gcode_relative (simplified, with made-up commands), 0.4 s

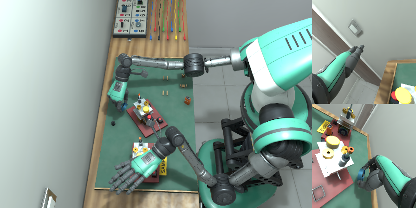R 664 -59 87, -3 2 -100, 38 93 1, 24, tips 15 20 124, 15 72 125, 6 45 63, -10 43 56, -22 42 51. L 585 316 181, 36 30 -88, -67 -57 -47, 29, tips 55 -104 74, 26 -143 97, 4 -153 102, -18 -145 97, -40 -122 85. Base. Camera 485 662 1157, 2 -57 -82, -100 -3 0

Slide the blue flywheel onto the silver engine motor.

T1 G91 G1 X-20.8 Y-29.0 Z-4.7 A7.7 B16.9 C-16.7 S8.3
T2 G91 G1 X0.0 Y0.0 Z0.0 A0.0 B0.0 C0.0 S29.4
